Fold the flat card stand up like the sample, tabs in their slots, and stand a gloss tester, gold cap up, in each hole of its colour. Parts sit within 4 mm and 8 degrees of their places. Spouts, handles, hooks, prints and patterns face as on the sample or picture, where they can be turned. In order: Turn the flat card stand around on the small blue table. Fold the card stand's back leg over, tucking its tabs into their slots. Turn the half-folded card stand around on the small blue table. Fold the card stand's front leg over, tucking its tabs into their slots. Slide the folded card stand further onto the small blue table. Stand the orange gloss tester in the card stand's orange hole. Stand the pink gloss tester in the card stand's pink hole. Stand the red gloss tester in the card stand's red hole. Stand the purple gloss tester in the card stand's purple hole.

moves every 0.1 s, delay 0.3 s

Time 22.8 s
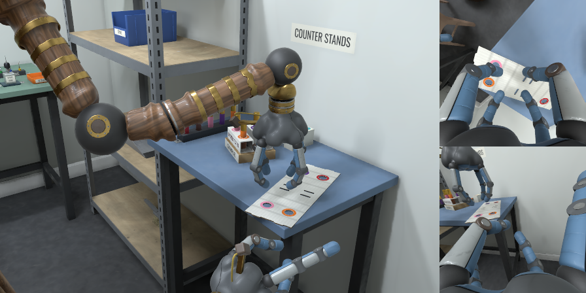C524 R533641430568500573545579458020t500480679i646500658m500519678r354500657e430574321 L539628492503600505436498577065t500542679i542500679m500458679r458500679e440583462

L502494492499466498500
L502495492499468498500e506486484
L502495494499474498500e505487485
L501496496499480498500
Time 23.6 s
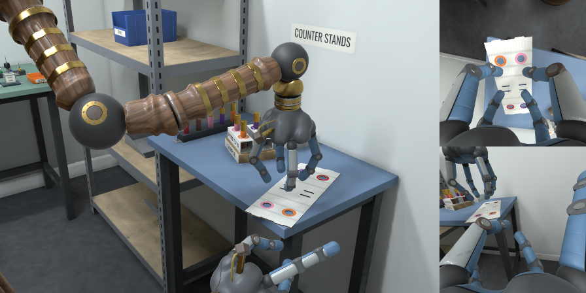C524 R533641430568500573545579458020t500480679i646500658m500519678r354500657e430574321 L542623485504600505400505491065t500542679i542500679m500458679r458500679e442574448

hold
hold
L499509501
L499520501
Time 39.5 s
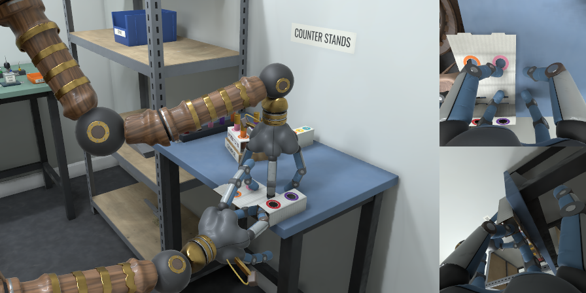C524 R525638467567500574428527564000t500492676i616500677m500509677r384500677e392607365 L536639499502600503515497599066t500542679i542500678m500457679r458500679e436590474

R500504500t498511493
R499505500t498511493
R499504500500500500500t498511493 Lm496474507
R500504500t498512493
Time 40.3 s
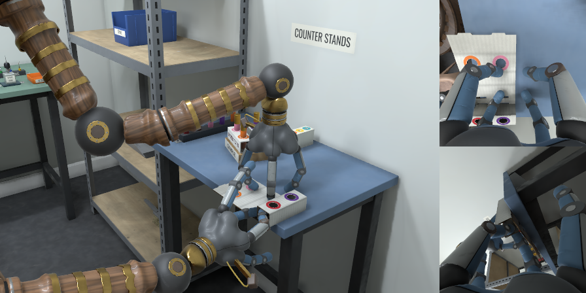C524 R525639467567500574428526565000t500492676i616500677m500508676r384500677e392607367 L536639499502600503515497599065t500542679i542500678m500458679r458500679e436590474

R499500499t500499500m500501500
R499499499500500500500t500499500
hold
R499500499 Lm496473506
R498500499
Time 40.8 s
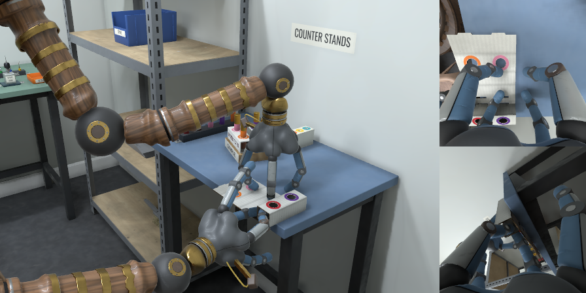C524 R525639467567500574429526565000t500491677i616500677m499510677r384500677e392607366 L536639499502600503515497599065t500542679i542500678m500458679r458500679e436590474

R495500495
R491500490m501498498
R485499482e491497477
R479499476t500499499m501499498e487495468 L498510500
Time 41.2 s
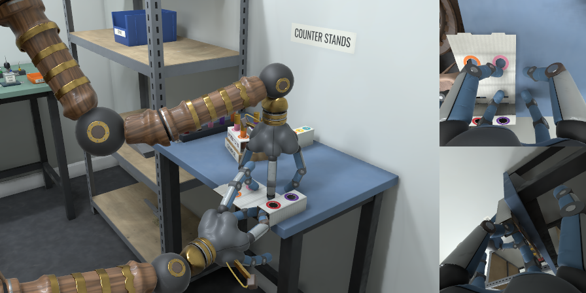C524 R525639467567500574429526565002t500490677i616500677m499511678r384500677e391607366 L536639499502600503515497599065t500542679i542500678m500458679r458500679e436590474

R476500473t500493501i514500493m500507501r486500493 L498503500504499499500
R476500475t500492502i517500491m500509503r483500491 L498494499503496499500
R481500481t500493502i517500490m500508503r479500487 L499484495501482500500e505493488
R487499489i516500489r484500488 L499476492500466500500m499489502e510487480
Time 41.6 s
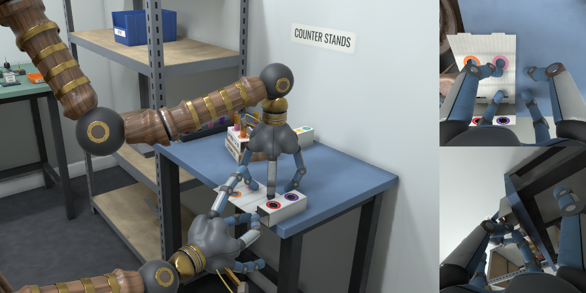C524 R518639459568500574429526565000t500490676i616500677m500509676r384500677e387606356 L536638499502600503515497599066t500542679i542500678m500457679r458500679e436590474

R492498495t500498501i513500490r490500492 L499473490499457500500m502516497e511484477
Rr495500496e502498497 L498478490498454500500m503523495e510483477
Ri503500497m500501500r495500496 L498484490498453500500m503520495e508484477
Ri504500496r495500496 L498490490498452500500m502510497e506485477
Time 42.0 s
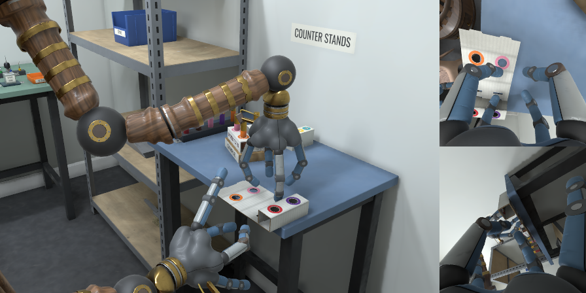C524 R511639451568500574429526565017t500481678i637500665m500518678r361500664e379604347 L536632498501600503488497599091t500542679i542500678m496432685r458500679e438588470

Rr497500497 L499494489499452500500e504486478
L499497489500453500500m500502499e503486478
Ri503500497 L498499489500453500500e502485478
L498500490500453500500e502484478
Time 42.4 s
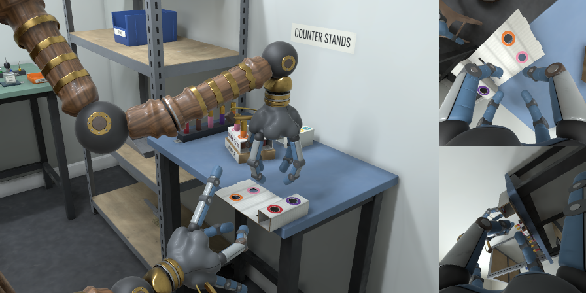C524 R510639450567500574428526565019t500480679i642500661m500519678r356500660e379603346 L535625493500600500425500566067t500542679i542500678m500456680r458500679e440582459

L498499490500453500500e503484479
Ri503500497 L498499490500453500500e503483479
L498499489500453500500
Ri503500497 L499500489500453500500
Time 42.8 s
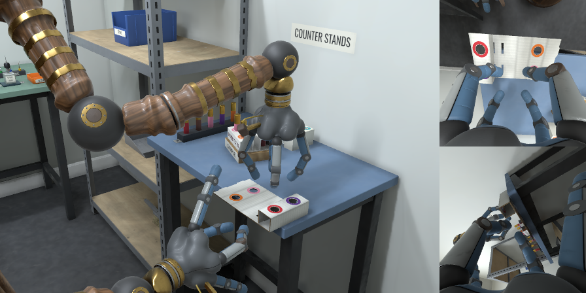C524 R510639450567500574428526565020t500480679i641500662m500519678r354500658e379603346 L535624488500600500400500500066t500542679i542500678m500457679r458500679e441576449

Ri503500497 L498500490500454501500
R499500501i503500497 L498499491500456501500
Ri503500497 L499499493501462500500e503483485
L499500494501470500500e502486487
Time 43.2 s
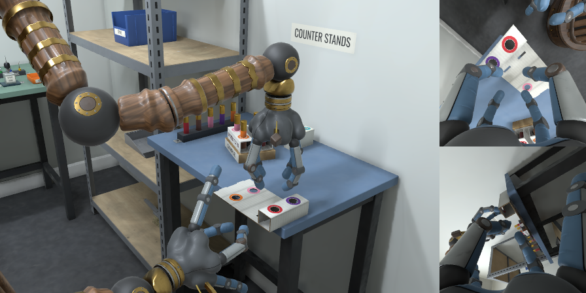C524 R510639450567500574428526565020t500480679i640500663m500519678r354500658e379603346 L535624483500600500425500434065t500542679i542500678m500458679r458500679e441568440

L498500495500480500500
L499499498500488500500
Ri506500495 L499499500500494500500
hold
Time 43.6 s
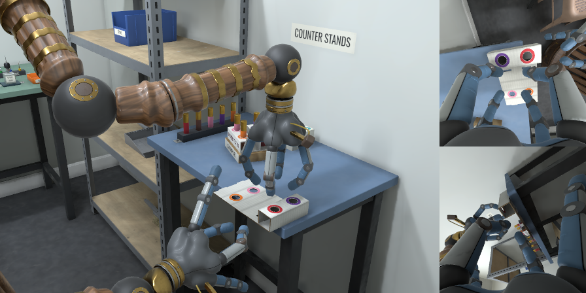C524 R510639450567500574428526565020t500480679i637500665m500519678r354500658e379603346 L535624479500600500473500404065t500542679i542500678m500458679r458500679e441562433

hold
R500500499505500505500i505500496 L500507494500499499500
R501500498510500512500i505500496 L500514488
R503500496517500520500i505500496 L500517490500499500500
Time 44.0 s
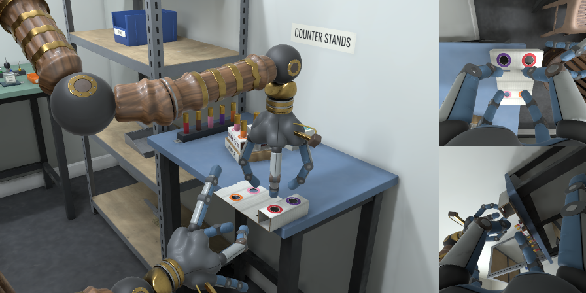C524 R510639450567500574428526565020t500480679i639500664m500519678r354500658e379603346 L534624478499600500485500401065t500542679i542500678m500458679r458500679e441560432

R503501494523500526500i504500496 L500515495500500500500
R504501493526500529500 L499509500500506500500
R504501494527500529500 L499502502499514500500
R505500493526500530500 L499499502499524500500
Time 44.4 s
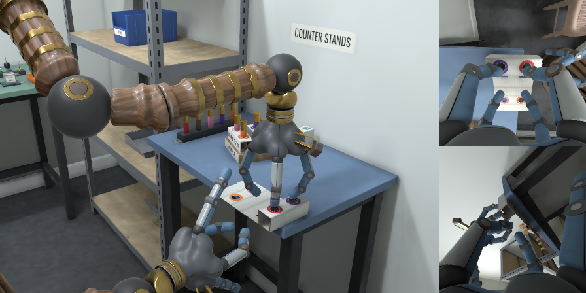C524 R511639449567500574426503567020t500480679i643500660m500519678r354500658e382602343 L535629475500600500487500401065t500542679i542500678m500458679r458500679e440562432

R504500493526500530500 L498499502500532499500e498510509
R505500492527501530500 L498500503500536499500i501500501
R506501491527501530500 L498500503500538500500
R506502491526500529500 L498500504500538500500
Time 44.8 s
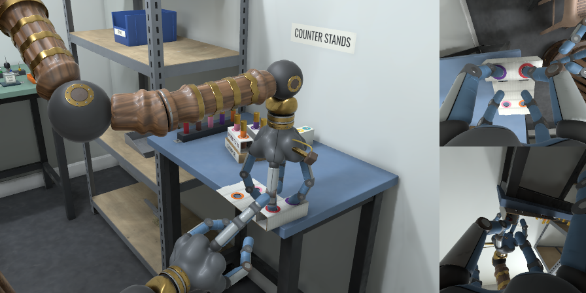C524 R513640446567500574438445556020t500480679i646500658m500519678r354500658e388600337 L535632474500600500466500406065t500542679i542500678m500458679r458500679e439565434

R505501492526500529500 L498500503499538500500e500512513
R505500492527500530500 L498500503499538500500
R506501492527500530500 L498499503500538500500
R506501491526500529500 L498500503500538500500
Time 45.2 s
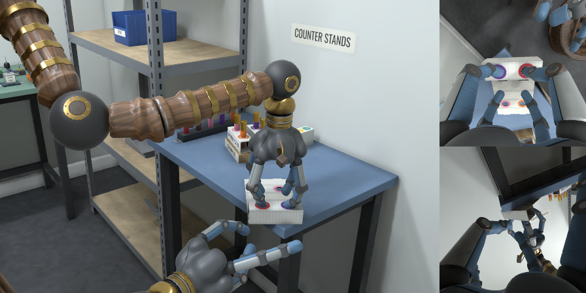C524 R516641442567500574474407524020t500480679i646500657m500519678r354500658e394596332 L534632475500600501421501439065t500542679i542500679m500458679r458500679e436571439

R506501492526500529500 L499500503500538500500e501509514
R506501492527500529500 L499500504500538500500
R506500492527500529500 L498500503500538500500
R505501491526500530500 L498500504500537500500
